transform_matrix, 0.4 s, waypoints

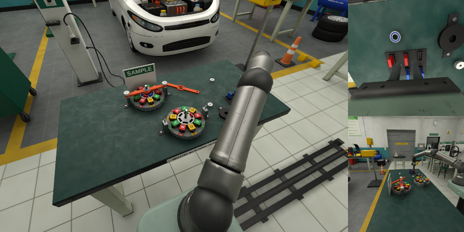R 471 -549 70, 0 1 -100, 2 100 1, 28. Camera 4 118 671, 60 -26 -76, -40 -91 0
matrix: -1.000 0.019 -0.002 0.471 0.019 1.000 0.007 -0.549 0.002 0.007 -1.000 0.070; gripper: 0.028

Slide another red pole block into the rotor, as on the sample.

matrix: -1.000 0.002 -0.001 0.471 0.002 1.000 0.004 -0.548 0.001 0.004 -1.000 0.050
